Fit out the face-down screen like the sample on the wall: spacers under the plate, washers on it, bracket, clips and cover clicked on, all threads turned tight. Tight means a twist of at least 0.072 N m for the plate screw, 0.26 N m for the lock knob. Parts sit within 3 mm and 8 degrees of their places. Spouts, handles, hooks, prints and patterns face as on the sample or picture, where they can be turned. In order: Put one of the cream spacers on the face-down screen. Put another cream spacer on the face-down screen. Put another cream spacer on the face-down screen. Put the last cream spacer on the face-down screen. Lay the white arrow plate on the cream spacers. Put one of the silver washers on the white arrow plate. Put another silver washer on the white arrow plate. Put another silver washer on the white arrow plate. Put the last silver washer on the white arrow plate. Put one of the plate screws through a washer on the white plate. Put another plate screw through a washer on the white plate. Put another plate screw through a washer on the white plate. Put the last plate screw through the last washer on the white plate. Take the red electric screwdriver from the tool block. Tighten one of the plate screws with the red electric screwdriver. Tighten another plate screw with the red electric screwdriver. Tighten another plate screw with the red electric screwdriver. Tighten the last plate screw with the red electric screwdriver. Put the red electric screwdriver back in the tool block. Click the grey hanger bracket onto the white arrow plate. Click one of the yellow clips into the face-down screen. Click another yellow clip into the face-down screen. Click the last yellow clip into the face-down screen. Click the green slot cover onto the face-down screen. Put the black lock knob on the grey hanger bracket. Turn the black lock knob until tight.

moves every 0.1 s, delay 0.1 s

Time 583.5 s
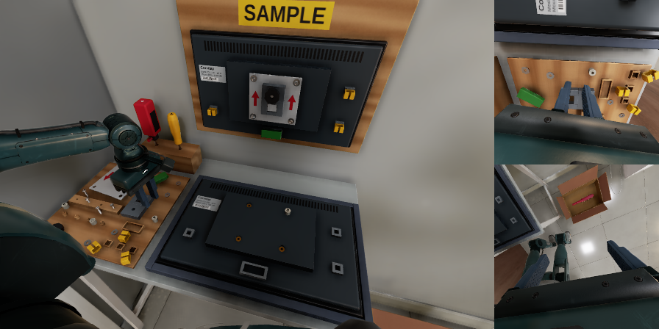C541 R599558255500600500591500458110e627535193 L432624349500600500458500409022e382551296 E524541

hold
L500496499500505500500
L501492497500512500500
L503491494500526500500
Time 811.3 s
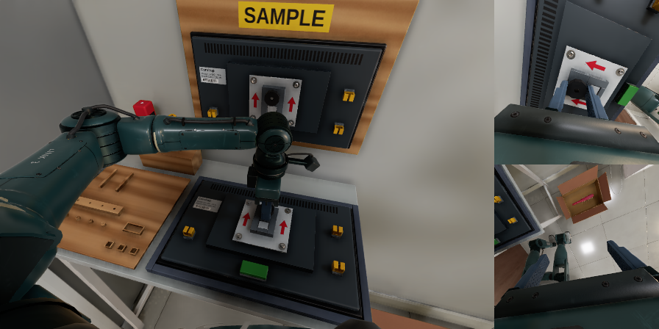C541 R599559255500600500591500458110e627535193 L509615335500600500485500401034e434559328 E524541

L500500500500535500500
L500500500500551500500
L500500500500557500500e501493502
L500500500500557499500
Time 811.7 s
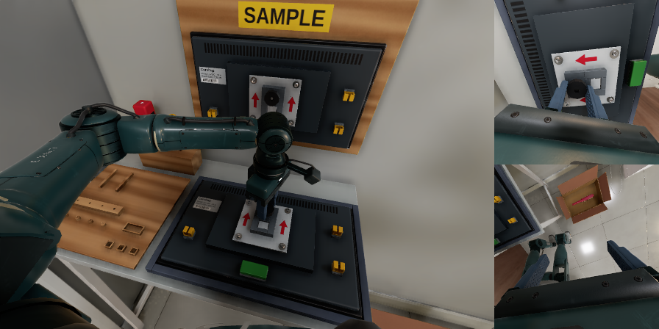C541 R599559255500600500591500458110e627535193 L509615335500600500436500423034e434558329 E524541

L500500500500557499500
L500500500500558499500
L500500500500558499500e501494501
L500500500500558499500
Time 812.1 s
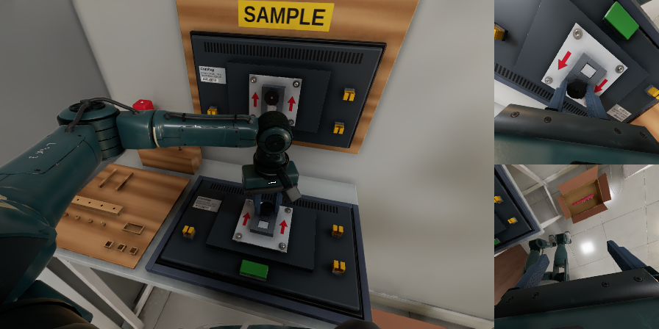C541 R599559255500600500591500458110e627535193 L509615335500600500400500497034e434556329 E524541

L500500500500558499500
L500500500500558499500e500494501
L500500500500557499500
L500500500500557499500
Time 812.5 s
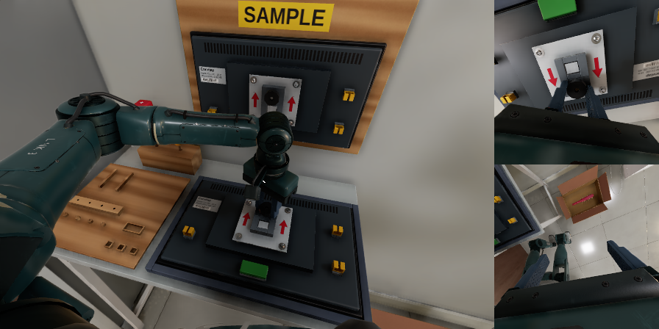C541 R599559255500600500591500458110e627535193 L509615335500600500431500573034e434553330 E524541

L500500500500557499500
L500500500500558499500e500494501
L500500500500558499500
L500500500500558500500
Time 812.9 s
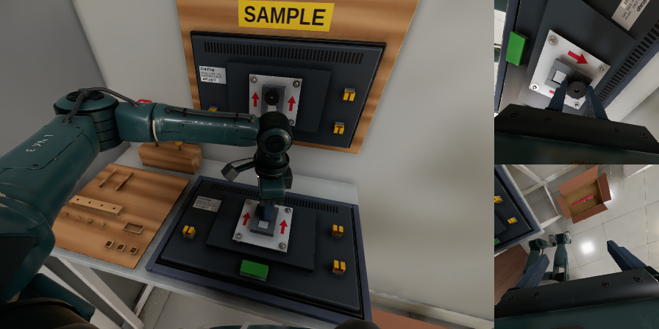C541 R599558255500600500591500458110e627535193 L509615335500600500519500598034e434551330 E524541

L500500500500558500500
L500500500499558500500
L500500500499558500500e499496500
L500500500500557500500
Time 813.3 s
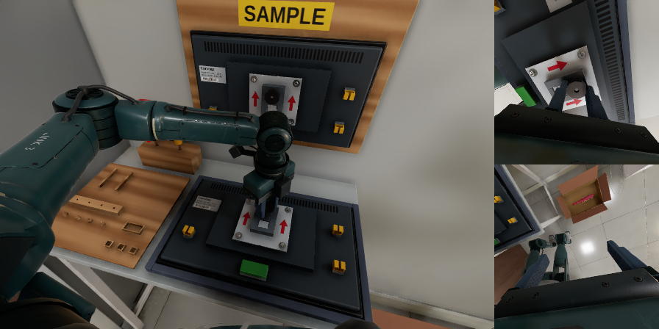C541 R599558255500600500591500458110e627535193 L509615335500600500580500560034e434551330 E524541

L500500500500558499500
L500500500500558499500e501494501
L500499500500557499500
L500499500500558499500
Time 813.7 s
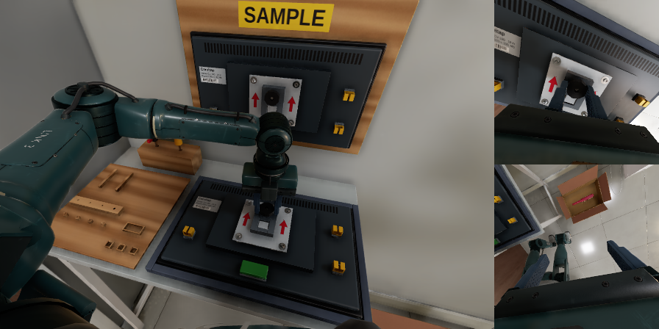C541 R599559255500600500591500458110e627535193 L509615335500600500598500480034e435549330 E524541

L500499500500558499500
L500499500500557499500
L500499500500558499500e499497500
L500499500500546499500
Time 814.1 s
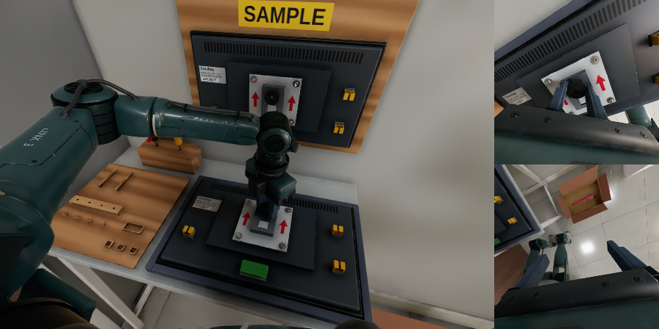C541 R599558255500600500591500458110e627535193 L508615335499600500550500414034e435548330 E524541

L500499500500523499500
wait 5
L501498500
hold
hold
L501498500500500500510
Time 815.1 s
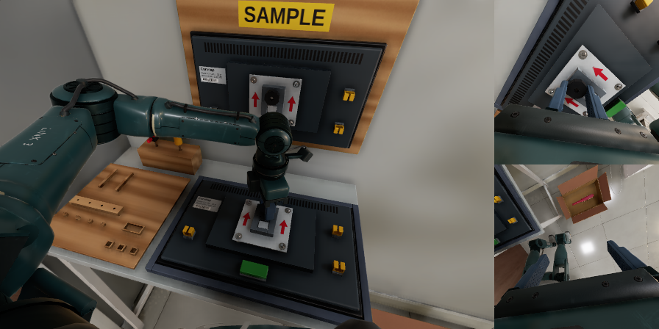C541 R599559255500600500591500458110e627535193 L509615335500600500522500402034e435548330 E524541

L501498500499500500506
hold
hold
L499501500500488500500
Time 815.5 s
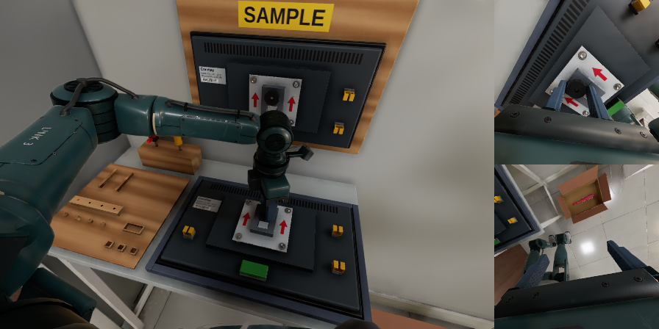C541 R599559255500600500591500458110e627535193 L509615335500600500522500402040e435548330 E524541

L499501500500466500500e500499500
L500501500500450501500
L500500500500445501500
L500500500500444501500
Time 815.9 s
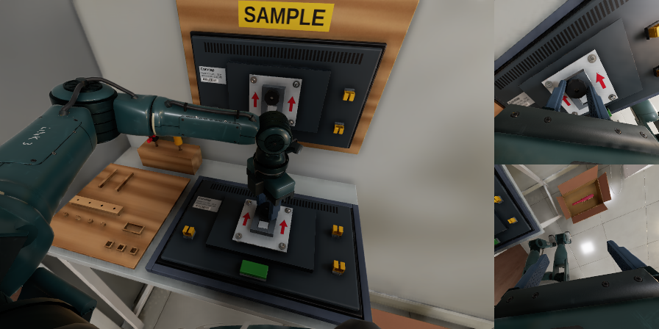C541 R599559255500600500591500458110e627535193 L509615335500600500560500420040e435548330 E524541

L500500500500444500500
L500500500500444500500e501500500
L500500500500444501500
L500500500500444501500
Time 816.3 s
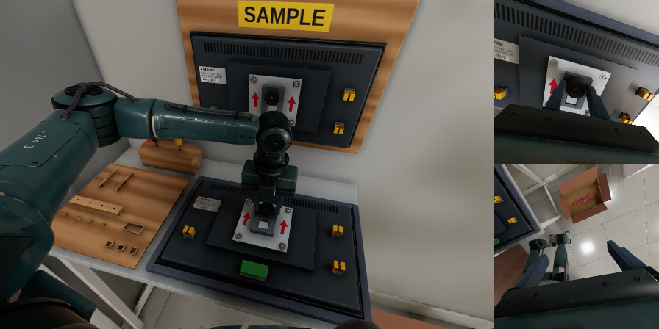C541 R599559255500600500591500458110e627535193 L509615335500600500599500489040e434549330 E524541

L500500500500444501500
L499500500500444501500
L500500500500444500500e501501500
L500500500500444500500
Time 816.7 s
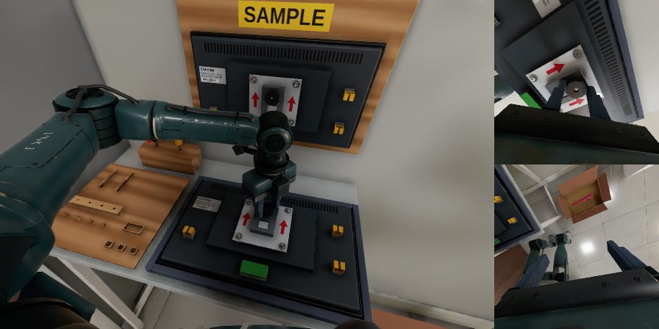C541 R599559255500600500591500458110e627535193 L509615335500600500576500565040e434551330 E524541

L500500500500444501500
L500500500500444501500
L500500500500444500500
L500500500500444500500e499503499
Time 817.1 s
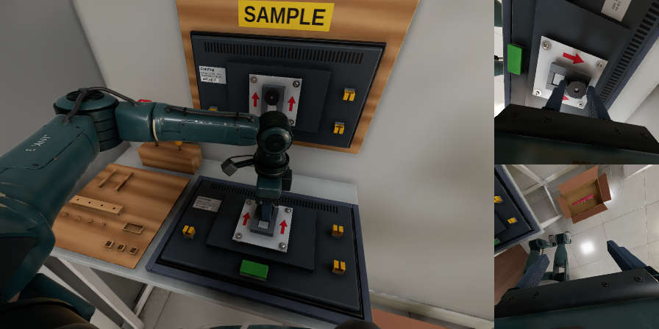C541 R599559255500600500591500458110e627535193 L509615335500600500504500600040e434552330 E524541

L500500500500444501500
L500500500500444501500
L500501500500443500500e500502500
L500500500500444500500
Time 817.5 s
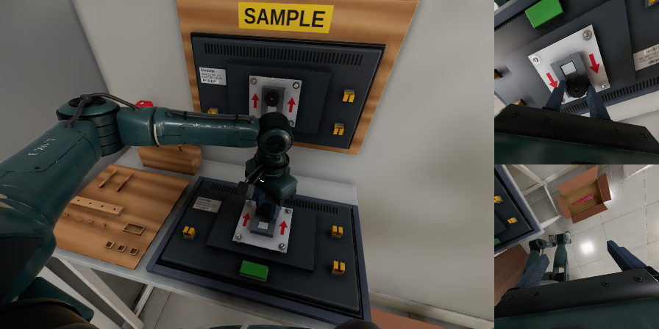C541 R599559255500600500591500458110e627535193 L509616335500600500429500571040e434554329 E524541

L500499500500444500500
L500500500500456501488
L500500500500479500500
L500500500500494500500
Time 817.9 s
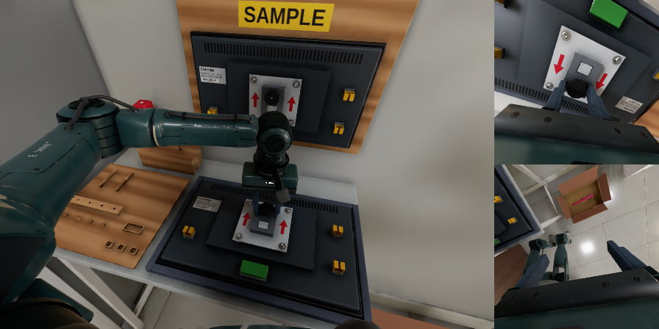C541 R599559255500600500591500458110e627535193 L509615335500600500400500499040e434555329 E524541

hold
hold
hold
hold
